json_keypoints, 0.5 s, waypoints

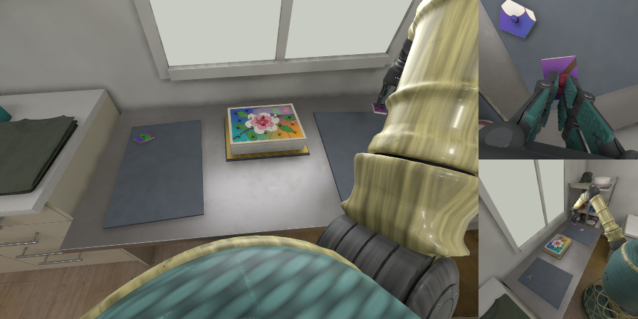R 420 -954 919, -1 -2 -100, 94 33 -1, 11. Base. Head -32 50. Camera 115 -80 1431, 55 -32 -77, -52 -85 -2
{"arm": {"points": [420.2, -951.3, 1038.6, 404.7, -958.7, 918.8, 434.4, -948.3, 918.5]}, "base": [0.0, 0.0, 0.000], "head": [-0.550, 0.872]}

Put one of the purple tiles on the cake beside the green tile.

{"arm": {"points": [533.1, -807.1, 1053.0, 519.3, -816.5, 933.3, 544.5, -802.7, 932.8]}, "base": [0.0, 0.1, 0.000]}
